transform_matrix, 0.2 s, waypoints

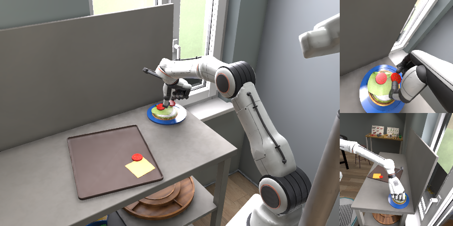R 772 -314 60, 14 1 -99, 21 -98 2, 18, tips 24 38 154, 24 92 156, 9 62 100, -14 58 89, -30 56 80. Camera -138 759 907, 55 -64 -54, -75 -66 2
matrix: 0.969 0.206 0.139 0.772 0.207 -0.978 0.011 -0.314 0.138 0.018 -0.990 0.060; gripper: 0.018; thumb: 0.024 0.038 0.154; index: 0.024 0.092 0.156; middle: 0.009 0.062 0.100; ring: -0.014 0.058 0.089; little: -0.030 0.056 0.080

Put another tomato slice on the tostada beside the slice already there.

matrix: 0.969 0.206 0.139 0.771 0.207 -0.978 0.011 -0.312 0.138 0.018 -0.990 0.060; gripper: 0.016; thumb: 0.024 0.038 0.155; index: 0.024 0.091 0.156; middle: 0.009 0.062 0.101
